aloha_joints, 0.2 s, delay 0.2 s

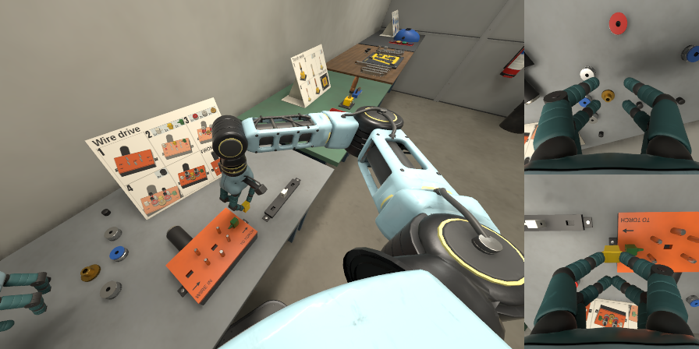R joints 85 43 -85 117 88 -94 -40, 403 -119 144, 0 -1 -100, -40 92 -1, 17, tips 19 -16 131, 19 17 131, -19 7 127, -19 -6 127. L joints 70 87 -67 125 90 -92 -53, 373 349 152, 0 0 -100, 0 100 0, 32, tips 19 24 131, 19 -24 131, -19 -24 131, -19 24 131. Torso joints 756. Base. Camera 122 -37 574, 58 -32 -75, -48 -88 0
[1.216, 1.525, -1.177, 2.177, 1.575, -1.609, -0.923, 0.28, 0.019, 0.024, 0.131, 0.019, -0.024, 0.131, -0.019, -0.024, 0.131, -0.019, 0.024, 0.131, 1.492, 0.747, -1.485, 2.040, 1.532, -1.634, -0.695, 0.15, 0.019, -0.016, 0.131, 0.019, 0.017, 0.131, -0.019, 0.007, 0.127, -0.019, -0.006, 0.127, 0.756, 0.000, 0.000, 0.000]

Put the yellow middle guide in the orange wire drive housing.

[1.221, 1.526, -1.172, 2.177, 1.581, -1.615, -0.924, 0.29, 0.019, 0.024, 0.131, 0.019, -0.024, 0.132, -0.019, -0.024, 0.132, -0.019, 0.025, 0.132, 1.499, 0.393, -1.527, 1.942, 1.511, -1.610, -0.438, 0.01, 0.019, -0.007, 0.128, 0.019, 0.000, 0.124, -0.019, 0.002, 0.125, -0.019, -0.001, 0.125, 0.753, 0.000, 0.000, 0.000]
